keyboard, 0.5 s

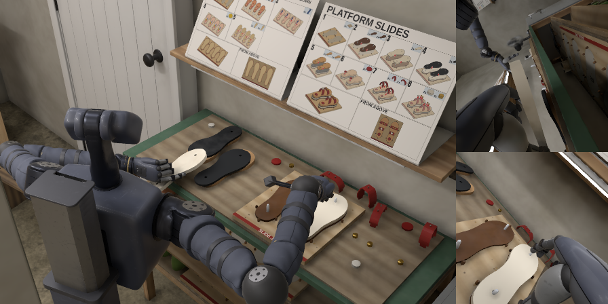R 222 1050 1179, 9 98 19, 39 -21 90, 92, tips 15 -7 125, 23 100 125, 6 101 125, -10 40 66, -21 39 59. L -188 1140 1454, 82 22 53, -57 16 81, 47, tips 15 -4 125, 16 -86 126, 7 -45 62, -10 -43 56, -22 -42 51. Base. Camera 1991, -1 59 81, 100 1 0

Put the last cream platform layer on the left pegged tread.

R> a27 r11 s8 k10 q8 j4 x1 L> d131 r25 s41 k2 q4 j4 x14
